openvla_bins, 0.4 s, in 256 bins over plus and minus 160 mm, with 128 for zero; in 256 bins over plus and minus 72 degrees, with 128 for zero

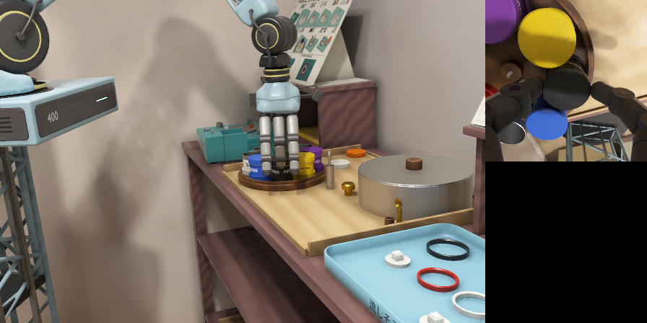R 90 -14 1245, 7 96 26, -8 26 -96, 52, tips 0 -38 175, 30 97 175, 0 37 176, -30 96 175. Camera 402, -7 -96 -26

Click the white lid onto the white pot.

139 95 131 127 116 125 96 128 126 128 128 138 123 128 130 128 128 138 123
